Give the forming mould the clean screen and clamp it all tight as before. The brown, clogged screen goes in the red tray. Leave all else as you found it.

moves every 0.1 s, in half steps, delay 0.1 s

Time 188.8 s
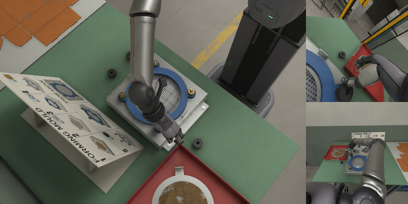C567 R505727319500600501572500431043t525513604i520568606m505568605r492534555e496655400

R458502525t488494501
R472504539t486488501
R488504548t490482501e478496541
R509504546t497479501e480494542
R529502535t504481501
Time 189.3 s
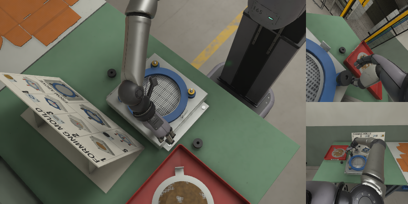C567 R498727322500600500572500431036t504520603i520568606m505568605r492534555e495655403

R542498513t508488501
R546498493t509495501
R537498472t508500501
R526498462t506505501
R508498457t503509501
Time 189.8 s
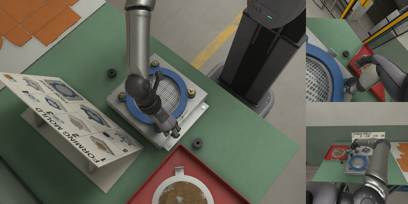C567 R503727325500600500572500431059t513497604i520568606m505568605r492534555e493654406

R491500457t497512501
R472500466t494513501
R458500480t486513500
R450502502t484507500
R453504521t483498500
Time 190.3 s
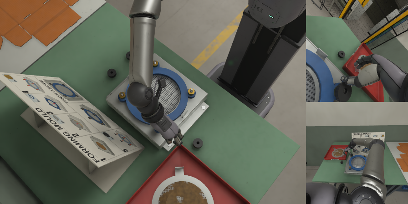C567 R504727319500600500572500431041t526515604i520568606m505568605r492534555e496656400

R468506539t486490500
R488506548t491485501
R512502545t497483501
R531500532t503486501
R542498513t507491501
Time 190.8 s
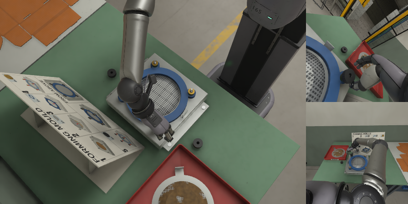C567 R498727324500600500572500431045t502511603i520568606m505568605r492534555e494655405

R545498492t510496501
R537498475t510502501
R529498462t509507501
R509500455t504511500
R490500454t498513500
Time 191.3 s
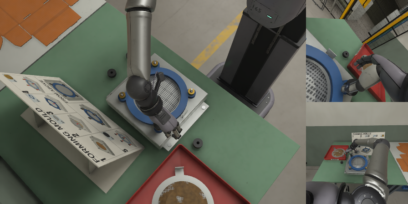C567 R504727324500600501572500431059t517497604i520568606m505568605r492534555e494654404

R470500467t494512500
R457500482t488512500
R445500498t482510500
R440500516t478504500
R450506540t479494501
